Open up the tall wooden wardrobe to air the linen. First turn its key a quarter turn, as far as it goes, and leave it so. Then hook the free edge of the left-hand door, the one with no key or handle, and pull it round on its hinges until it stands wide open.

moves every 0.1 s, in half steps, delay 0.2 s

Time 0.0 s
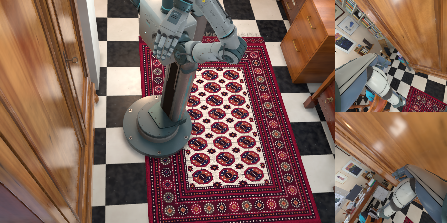C559 R443726525556517419417516447093t515490622i521603619m504605623r487605619l472601598e451773641 L520710443500600500551500586093t515510622i521397619m504395623r487394619l472398598e587730459

hold
R500504500 L500504500
R500514500e500514500 L500514500e500514500
R500526500e500528500 L500526500e499528502
R500538500e499538498 L500536500e499538502
R500546500e501546502 L500548500e501546498
R500558500e503552503 L500558500e504554493
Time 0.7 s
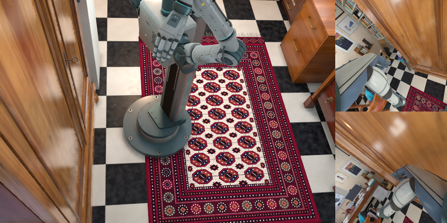C559 R443731525556517419417516447093t515490622i521603619m504605623r487605619l472601598e451779641 L520716443500600500551500586093t515510622i521397619m504395623r487394619l472398598e587735459

R500550500e502548501 L500550500e503548495
R500544500e500544500 L500544500e499542498
R500542500e500542500 L500542500e500542500
R500540500e500540500 L500540500e500540500
R500538500e499538498 L500538500e499538502
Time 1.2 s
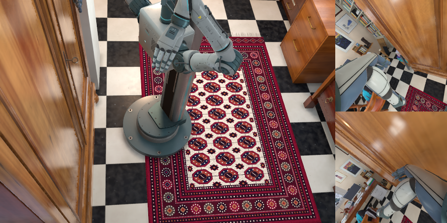C559 R443745525556517419417516447093t515490622i521603619m504605623r487605619l472601598e452792641 L520729443500600500551500586093t515510622i521397619m504395623r487394619l472398598e588749458

R500540500e500540500 L500540500e499540502
R500542500e500542500 L500542500e500542500
R500540500e500540500 L500540500e500540500
R500540500e500540500 L500540500e500540500
R500538500e500540500 L500538500e499538502
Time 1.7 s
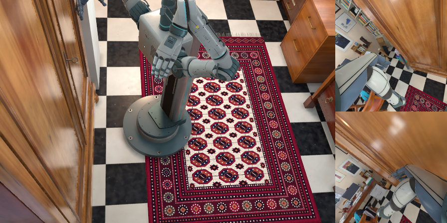C559 R443756525556517419417516447093t515490622i521603619m504605623r487605619l472601598e452803641 L520741443500600500551500586093t515510622i521397619m504395623r487394619l472398598e588760458

R500532500e497536497 L500532500e497534505
R500522500e496526495 L500522500e496526507
hold
L500502500
hold
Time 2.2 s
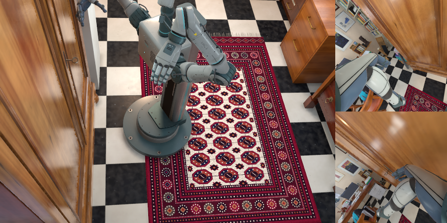C559 R443763525556517419417516447093t515490622i521603619m504605623r487605619l472601598e451811640 L520748443500600500551500586093t515510622i521397619m504395623r487394619l472398598e587767459

R500502500
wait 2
Lr500501500
Li501500500m501500500r500518503l500506503
Li502500500m502500500r501548496l501526507
Li502500500r502562475l507555495
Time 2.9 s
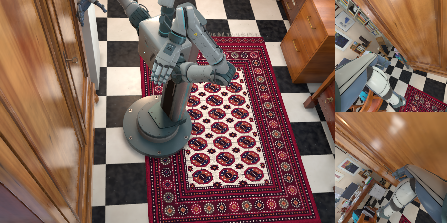C559 R443763525556517419417516447093t515490622i521603619m504605623r487605619l472601598e451811641 L520748443500600500551500586093t515510622i521397619m504395623r487396620l472399599e587767459

Lr503550462l509558475
Lr503526464l507539467
Lr501508484l503514478
Lr501502496l502503490
Lt500494500i500505502m500506500r500501496l502501496
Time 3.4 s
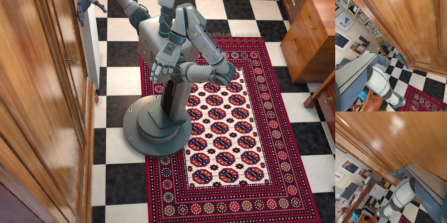C559 R443763525556517419417516447093t515490622i521603619m504605623r487605619l472601598e451811641 L520748443500600500551500586093t515510622i523397619m506395623r491467583l480466577e587767459

L496500493499502504500t500488500i500511503m500512500
L492498486496506509500t500488500m500512500
L484498471492514515500t500489500i500509502m500512500
L476496461487522520500t500488500i500512501m500512500
L468498453483532528500t500490500i500516501m500512500
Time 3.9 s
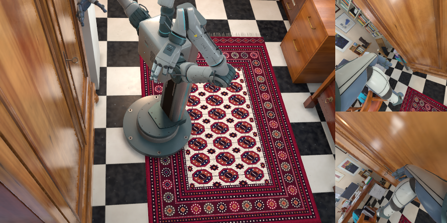C559 R443763525556517419417516447093t515490622i521603619m504605623r487605619l472601598e451811641 L518747441495600498554504584076t515498622i523407622m506407623r491469579l482468571e586771454

L462500453478542531500t500493500i500513500m500512500
L460500455475548530500t500495500i500505500m500505500
L462502461477552529500t500495500i500504500m501505500
L462506469477556527500t500494500
L461508474478558525500t500499499i500504500m500504499r500500498
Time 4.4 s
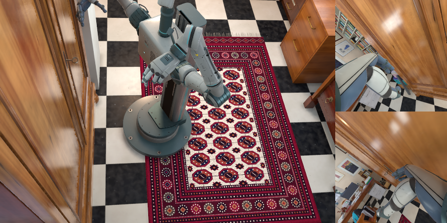C559 R443763525556517419417516447093t515490622i521603619m504605623r487605619l472601598e451811641 L508746428468594487575534557047t515485622i523423623m506423623r491469579l482468571e583788438

L461510480479560523500t501483495i499512498m499512496r500501496l501500497
L459512487481560520500t500498500i501500500m500501500r500500499l500499500
L457514494485562521500t500499500i500499500m500500501l500500501
L454516501489560520500t499505502i501494501m500494502
L448522509491560521500i500497500
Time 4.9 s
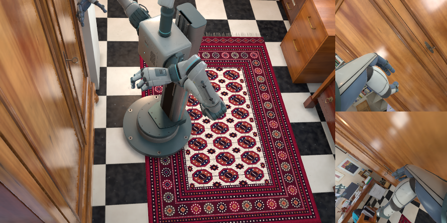C559 R443763525556517419417516447093t515490622i521603619m504605623r487605619l472601598e451811641 L496748423443582495582557503030t516475621i523430623m506430622r491469577l482468569e582800433

L441528521496556524500
L435534535504544530500
L431540549512532534500
L435542558516516535500
L445538562520500532500
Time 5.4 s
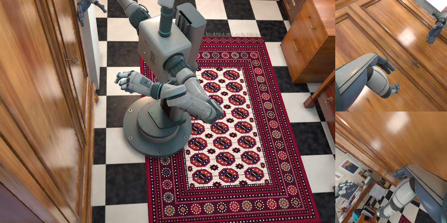C559 R443763525556517419417516447093t515490622i521603619m504605623r487605619l472601598e451811641 L480755429429567523559574466037t515478622i524426623m506426623r491469578l481468570e580805430

L451536562518490528500
L455534561518486526500
L457532560517484524500
L458532558515482523500
L459530560512482521500
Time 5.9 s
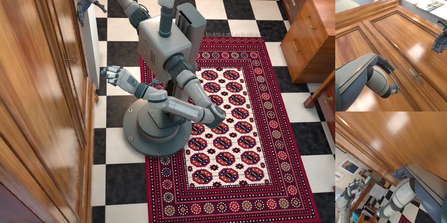C559 R443763525556517419417516447093t515490622i521603619m504605623r487605619l472601598e451811641 L466763445413541528537591481037t515478622i524426623m506426623r491469578l482468570e586815432

L458528558511484518500
L458526558508488514500
L462524555505492511500
L466520547503494510500
L471518537
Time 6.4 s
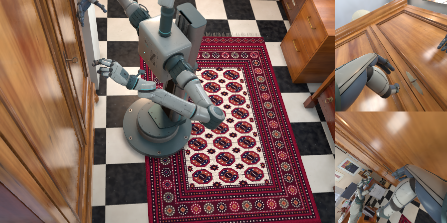C559 R443763525556517419417516447093t515490622i521603619m504605623r487605619l472601598e451811641 L454771460405524519524597495037t515478622i524426623m506426623r491469578l481468570e582813430

L479512527501498504500
L486508516
hold
hold
hold
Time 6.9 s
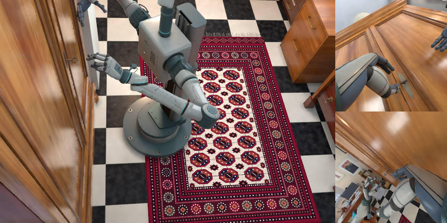C559 R443763525556517419417516447093t515490622i521603619m504605623r487605619l472601598e451811641 L448774468403520517520598497037t515478622i524426623m506426623r491469578l482468570e577808428

L484502502498500501500t500494500i500504500m500505500
L468506505
L453512509t500495500i500504500m500505500
L443514510500498500500t500496500i500504500m500505500
L445514510t500496500i500504500m500505500
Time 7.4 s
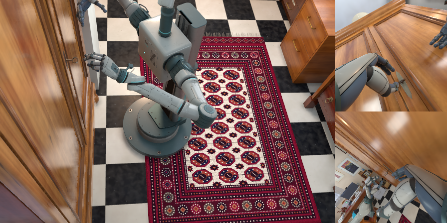C559 R443763525556517419417516447093t515490622i521603619m504605623r487605619l472601598e451811641 L442776470403520517519598496027t515473622i524430623m506431623r491469578l482468570e571805427

L455512509t500496500i500504500m500505500
L471506506t500496500i500504500m500505500
L482504503t500496500i500504500m500505500
L492502500t500496500i500504500m500505500
Lt500496500i500504499m500501500
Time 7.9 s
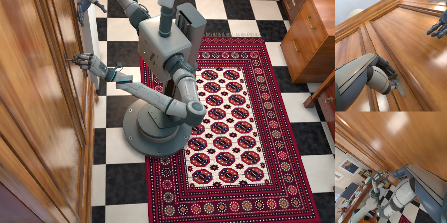C559 R443763525556517419417516447093t515490622i521603619m504605623r487605619l472601598e451811641 L431778472403520516519598496015t515467622i524436623m506439623r491469578l481468570e560800426

Lt500496500i500504499m500500499
Lt500496500
Lt500496500i500497501
Lt500496500
Lt500496500
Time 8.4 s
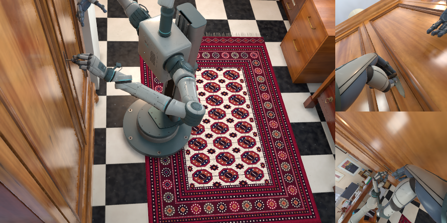C559 R443763525556517419417516447093t515490622i521603619m504605623r487605619l472601598e451811641 L430778471403520516519598496008t515461622i524439623m506439623r491469578l481468570e559800426

Lt500497498i500502499m500502499
Lt502483491i498510497m500510496r500501497l501500498
Lt505469480i497519494m499518491r500501496l502501496
Lt507461470i496524491m498524486r500501496
Lt507462471m498523487r500501496l502500496
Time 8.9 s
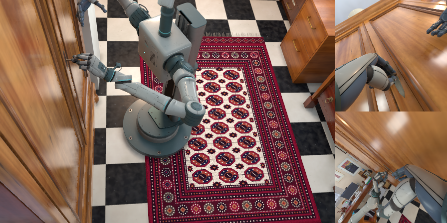C559 R443763525556517419417516447093t515490622i521603619m504605623r487605619l472601598e451811641 L430778472403520516519598496001t516456620i523440622m506440622r491469576l482469568e559800426

L500500500r500501496l502500496
Li495521492r500501496l501500496
Lr500501496l501501496
L501498502496500499500r500501496l500501496
L501494502481500499500r500501496
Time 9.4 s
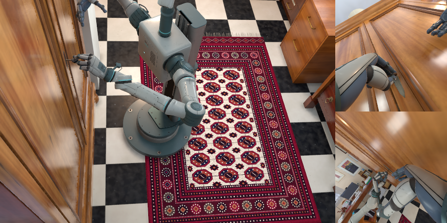C559 R443763525556517419417516447093t515490622i521603619m504605623r487605619l472601598e451811641 L430778471403519516519598497000t516456620i524441622m507441622r491471571l483469561e559800426

L501488502462500496500r500501496l500500498
L501488504436500495500r500500496
L502488506419500494500t507460470m498520489r500500496l501499499
L502490508413500494500
L500492506409498493500
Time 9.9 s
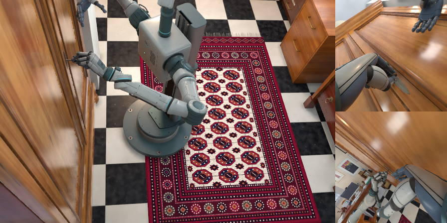C559 R443764525556517419417516447093t515490622i521603619m504605623r487605619l472601598e451811641 L430778471404528506522586455000t516458621i524442622m506443621r492472566l483470557e561797427

L500494506410498492500t506459469m500516491r500500497
L500496506410500492500e483474507
L500498506413500494500
L500498506410500492500
L500498506410498492500
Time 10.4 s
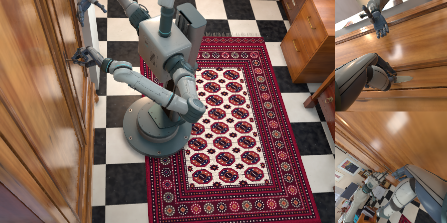C559 R443763525556517419417516447093t515490622i521603619m504605623r487605619l472601598e451811641 L430777471406528480526522406000t518458621i524441622m504445621r492472565l484469556e557792428

L499500504413498494500
L499500504430500495500e485464519
L501500502451500495500t504460469i495523491m501515491r500499498l500500501
L500500500474498497500t502460469i495524490m501512493
L499502498491498498500t500460469i495525490m501509495
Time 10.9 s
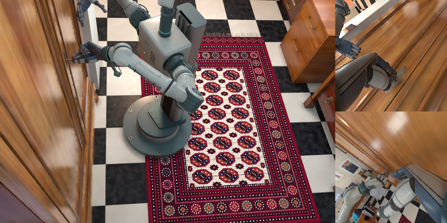C559 R443764525556517419417516447093t515490622i521603619m504605623r487605619l472601598e451811641 L430777472407513466525454415000t521457621i525439623m504448619r492472565l483469556e554782433

Lm501506497
hold
L499502498502498499500t498468479i498519493m500506497
L500500500508498500500t499488495i500507499m500502499r500500499l501500500
L500498500515498500500t501501500i501499500m500499500r500500501l501500500
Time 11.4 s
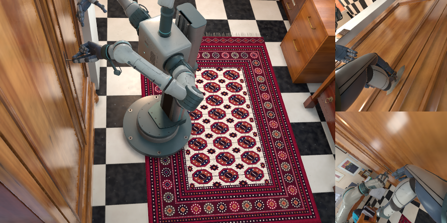C559 R443763525556517419417516447093t515490622i521603619m504605623r487605619l472601598e451811641 L430777472407512465525451416000t521457621i520439622m505448619r492471564l483469556e553781434

L500498500517500501500t500503500i502496500m500497500r499500500l500500501
L500500500520500503500t500505499i501495500m500495500r500500499l499500500
L500500500520500503500t496521499i502483500m501480502r500499506l500501505
L502500499517500501500t495520500i501487500m501479503r500499507l500500508
L506500500510500499500t495513501i501494500m501488503r499499505l500500508
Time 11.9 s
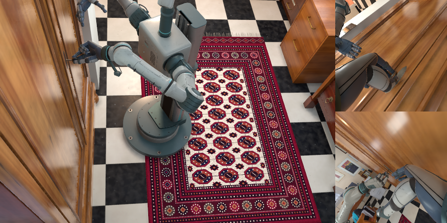C559 R443763525556517419417516447093t515490622i521603619m504605623r487605619l472601598e451811641 L430777472407516467526466410016t521466621i522431623m505439620r492471566l483470557e554784432

L517500501i501502500m501497501r499499503l500498508
L535500505r500499503
L549496505501500502500r500499503l500498505
L557476496504496505500r500499503l500499502
L552454487509490508500l500499502
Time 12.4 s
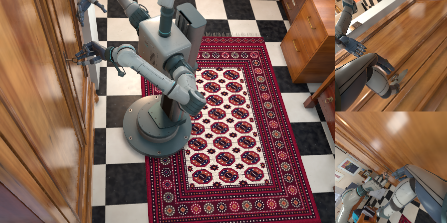C559 R443763525556517419417516447093t515490622i521603619m504605623r487605619l472601598e451811641 L437776473407517467527470408038t516479622i524426623m506427623r492469575l482468568e560787431

L529432479515480516500t499500500r500500502
L502414472519474524500
L477412471521474523500l500500501
L460418470522476519500
L452436476516484512500
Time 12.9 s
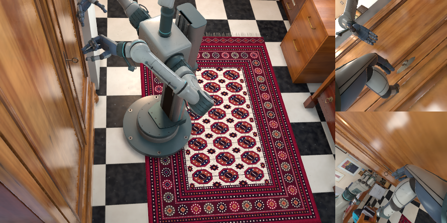C559 R443763525556517419417516447093t515490622i521603619m504605623r487605619l472601598e451811641 L443757466412509452547489412038t515479622i524426623m506427622r492469578l482468570e564785433

L453454482509490508500
L463474488
L477488492501498502500
L491494496
hold
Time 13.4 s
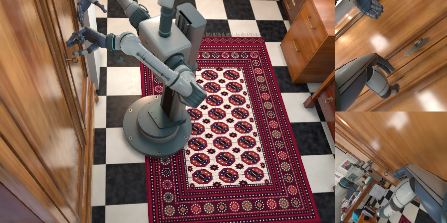C559 R443764525556517419417516447093t515490622i521603619m504605623r487605619l472601598e451811641 L432746461417508446555500416038t515479622i524426623m506427622r492469578l482468570e556777436

hold
L500500500
Li500499500
Lt515492501i501488500m500495501r500500501
Lt539475494i502467494m500478502r498494515l499498504
Lt550455480i502447480m499447493r494454539l493482525
Lt535442464i502450472m498436477r492415529l482442529
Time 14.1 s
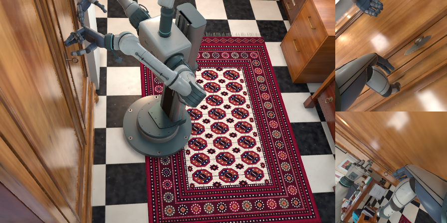C559 R443763525556517419417516447093t515490622i521603619m504605623r487605619l472601598e451811641 L432746461417508445555500416041t533471623i525412622m506419624r491468583l481467571e556777436

Lt501440457m498451474r494407499l479423508
Li500488488l486438489
Lt493484486i499498498m499488491l496476489
L497498518498502501500t498496496i499507506m499493494r499491491l500492494
Lt502502501i498522514m499502499r500502502l500500499
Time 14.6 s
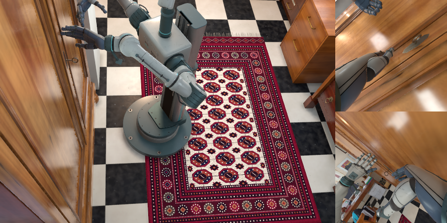C559 R444763524556518419417516447093t515490622i521603619m504605623r487605619l472601598e451811640 L432746459417508445556500417019t560399575i527362595m505368614r483366600l460387589e556777436

Lt502504504i498534515m499519503r502522512l502509505
Lt502505505i498537508m499527502r503539515l505526510
L501500502t503504503m500528501r503538508l506531507
Lm500516499r502527500l504523502
Li500506498m500509498
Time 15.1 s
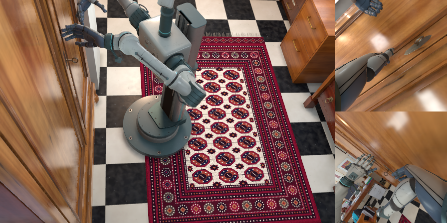C559 R443763525556517419417516447093t515490622i521603619m504605623r487605619l472601598e451811641 L432746461417507445555499416000t563403579i524405611m505398618r486400612l465410598e556777436

Ll501506499
L498500501i499511498m500512498r500511499l502510498
L496500499i500506500m500506499r500506499l501504500
L491500498t498499500i500507499m500507499r500507499l500505499
L487500499t497499500i500508498m500509498r501507498l500505499
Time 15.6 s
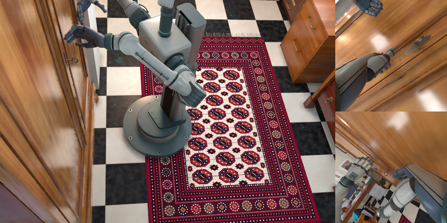C559 R443763525556517419417516447093t515490622i521603619m504605623r487605619l472601598e451811641 L432746461417507445555500416000t564404579i523417609m505414615r487419610l468427596e555777436

L487500499t495498500i499509498m500510497r501509498l501506499
L489500499t495498499i499509497m500510497r501508497l501505499
L489500499t503501501i500501500m500501500r500501500
L489500499t505502501i500498501m500498501
L487500499
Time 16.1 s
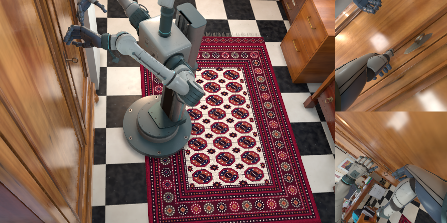C559 R443763525556517419417516447093t515490622i521603619m504605623r487605619l472601598e451811641 L429746461417508445555500416000t560402579i522428606m505425612r488429607l469434595e553776437

L487500499
L489500499
L489500499
L489500499
L489500499
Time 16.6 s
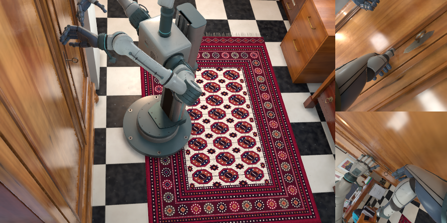C559 R443763525556517419417516447093t515490622i521603619m504605623r487605619l472601598e451811641 L425746461417508445555500416000t564404580i523425608m505422613r487427608l469434594e551776437

L502500499m500498501
hold
Lm500498501
hold
hold
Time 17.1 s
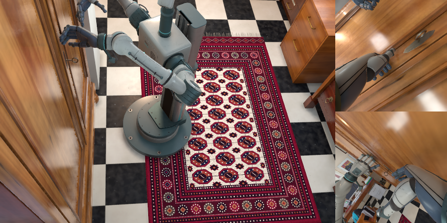C559 R443763525556517419417516447093t515490622i521603619m504605623r487605619l472601598e451811641 L425746461417507445555500416000t564404580i523425608m505422613r487427608l469434594e550776437

hold
L496500495
L497500488
L496502480m500498501
L497502474
L498502471
L498502470r500501500
